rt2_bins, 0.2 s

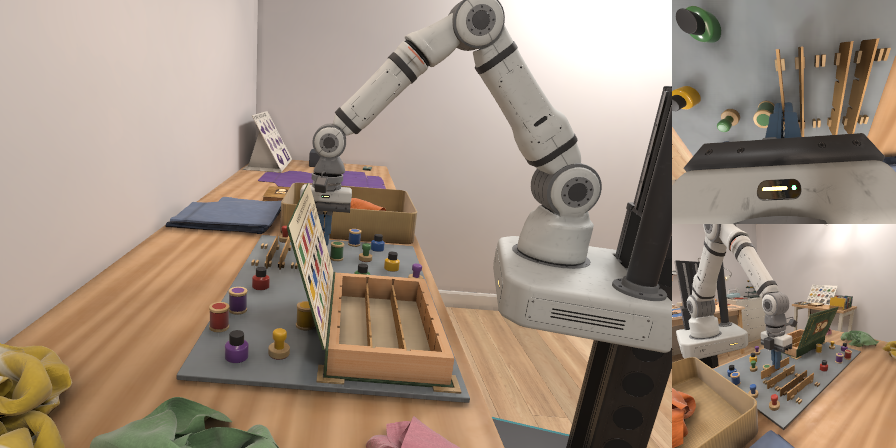R 564 137 62, 0 1 -100, 97 23 0, 2. Camera 286 1101 402, 24 -93 -29, -96 -27 7

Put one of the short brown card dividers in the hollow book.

0 125 129 141 128 128 116 255
